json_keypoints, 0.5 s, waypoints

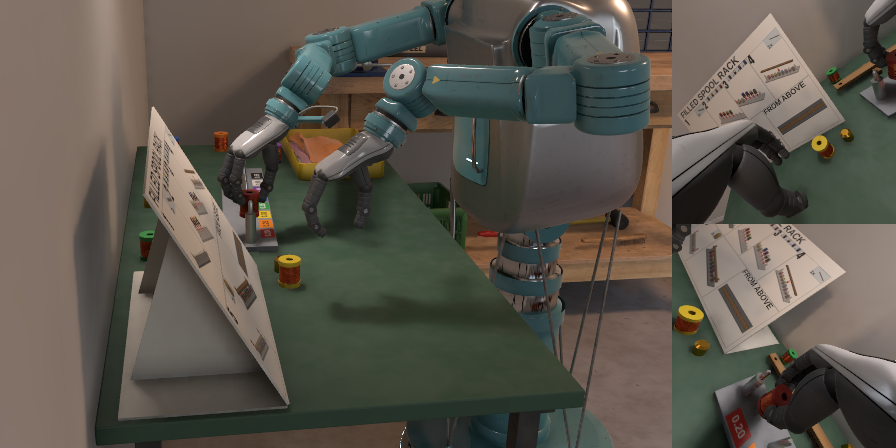R 573 124 82, 7 2 -100, 91 40 7, 26, tips 16 26 124, 21 67 125, 4 68 125. L 464 358 113, 0 0 -100, -96 -28 0, 51, tips 15 -14 124, 21 -80 125, 4 -80 125. Base. Camera 691 1512 535, -18 -92 -34, -98 18 3
{"right": {"points": [564.9, 121.7, 202.0, 552.2, 115.1, 80.6, 594.6, 133.6, 84.0], "thumb": [16.5, 26.0, 124.3], "index": [21.4, 66.6, 125.3], "middle": [4.3, 68.2, 125.2]}, "left": {"points": [463.2, 357.8, 232.9, 429.6, 348.1, 112.7, 497.8, 367.7, 113.0], "thumb": [15.1, -14.0, 124.4], "index": [21.0, -79.9, 125.1], "middle": [4.0, -80.0, 125.3]}, "base": [0.0, 0.0, 0.000]}

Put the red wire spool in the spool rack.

{"right": {"points": [564.9, 121.7, 188.8, 559.1, 118.1, 68.0, 587.8, 130.6, 70.3], "thumb": [17.4, 38.2, 121.2], "index": [20.2, 58.7, 123.4], "middle": [4.7, 63.6, 124.2]}, "left": {"points": [463.2, 357.8, 232.9, 429.4, 348.1, 112.8, 497.9, 367.7, 113.1], "thumb": [15.1, -13.7, 124.4], "index": [20.9, -80.0, 125.1], "middle": [4.1, -79.7, 125.2]}, "base": [-0.2, -0.1, 0.000]}
